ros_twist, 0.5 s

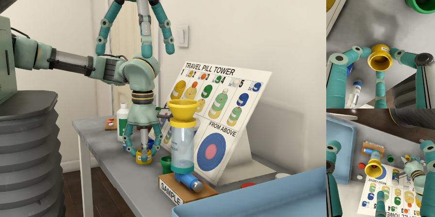R 402 -202 323, 0 0 -100, 0 100 0, 142, tips 0 -82 147, 71 41 147, -71 41 147. L 442 17 25, 0 0 -100, -11 -99 0, 37, tips 0 26 146, 24 -14 146, -23 -14 146. Base. Camera 312 -784 340, 22 95 -22, 97 -23 0

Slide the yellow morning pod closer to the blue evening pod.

right_twist: {linear: {x: 0.000, y: 0.000, z: 0.000}, angular: {x: 0.00, y: 0.00, z: 0.00}}
right_gripper: {position: 0.142}
right_thumb: {thumb_x: 0.000, thumb_y: 0.000, thumb_z: 0.000}
right_index: {index_x: 0.000, index_y: 0.000, index_z: 0.000}
right_middle: {middle_x: 0.000, middle_y: 0.000, middle_z: 0.000}
left_twist: {linear: {x: 0.000, y: 0.000, z: -0.001}, angular: {x: 0.00, y: 0.00, z: 0.00}}
left_gripper: {position: 0.042}
left_thumb: {thumb_x: 0.000, thumb_y: 0.051, thumb_z: 0.022}
left_index: {index_x: 0.060, index_y: -0.038, index_z: 0.033}
left_middle: {middle_x: -0.060, middle_y: -0.033, middle_z: 0.033}
cmd_vel: {linear: {x: 0.000, y: 0.000}, angular: {z: 0.000}}
